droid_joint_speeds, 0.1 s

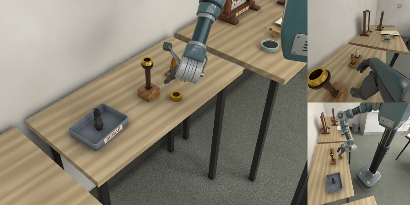R joints 60 36 -121 98 -152 98 31, 442 -252 95, 60 -18 -78, -30 -96 0, 54, tips 15 12 124, 23 81 125, 7 81 125, -10 40 66, -21 39 60. Torso joints 841. Base. Camera 129 788 892, 27 -71 -65, -94 -33 -3

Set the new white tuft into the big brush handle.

[-0.02, 0.45, 0.05, 0.00, 0.10, -0.14, 0.11, 0.44, 0.000, 0.000, 0.000, 0.000, 0.000, 0.000, 0.000, 0.000, 0.000, 0.000, 0.000, 0.000, 0.000, 0.000, 0.000, 0.000, 0.000, 0.000, 0.00]
